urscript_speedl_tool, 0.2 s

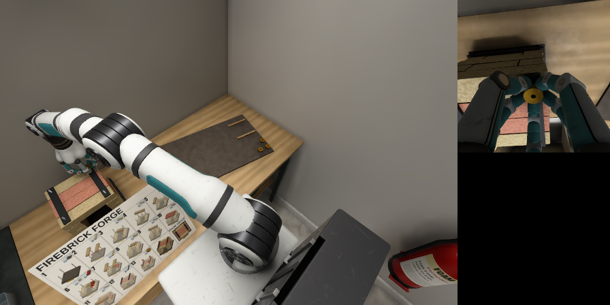R -588 720 473, 0 100 0, 97 0 -26, 21, tips 0 -19 146, 17 -6 146, 11 14 146, -11 15 146, -18 -6 146. Base. Camera 899, 0 79 61, 100 0 0

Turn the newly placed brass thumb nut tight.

speedl(in_tool([0.000, 0.000, 0.000, 0.00, 0.00, 0.00]), a=5)
rq_move(243)
set_thumb([0.000, -0.050, 0.025])
set_index([0.066, -0.027, 0.043])
set_middle([0.035, 0.061, 0.038])
set_ring([-0.030, 0.057, 0.033])
set_little([-0.065, -0.016, 0.038])
set_base([0.000, 0.000, 0.00])
